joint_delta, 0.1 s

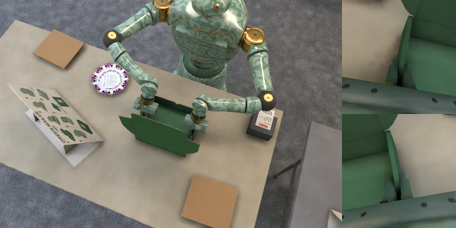R joints 113 31 -106 102 77 -77 102, 652 -117 784, 56 3 -83, 5 -100 0, 8. L joints 102 35 -93 106 77 -92 107, 639 142 782, 55 3 -83, 5 -100 0, 8. Torso joints 144. Base. Camera 1118 223 2140, -38 -15 -91, -40 92 1

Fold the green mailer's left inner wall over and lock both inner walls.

R490499501490502516485492 L490491498490495514496492 T499 B500500500
